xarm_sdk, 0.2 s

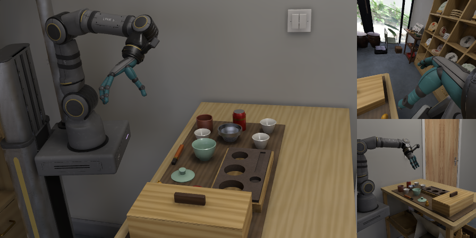R 290 -277 309, 19 -46 -87, -87 -49 7, 81, tips 13 -16 100, 18 93 101, 3 95 102. Base. Camera 576 -1406 767, -12 90 -42, 99 9 -8
arm.set_servo_cartesian([289.6, -277.1, 309.4, 175.6, -29.6, -58.7])
arm.set_gripper_position(850)
arm.move_thumb(12.6, -15.6, 100.4)
arm.move_index(17.7, 93.4, 101.3)
arm.move_middle(3.3, 94.7, 102.1)
base.move(0.0, 0.0, 0.0)

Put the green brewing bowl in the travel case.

arm.set_servo_cartesian([312.0, -257.5, 292.1, 175.5, -27.6, -45.7])
arm.move_thumb(12.6, -16.5, 100.1)
arm.move_index(17.7, 94.4, 100.7)
arm.move_middle(3.4, 95.3, 101.7)
base.move(-0.1, 0.0, 0.0)
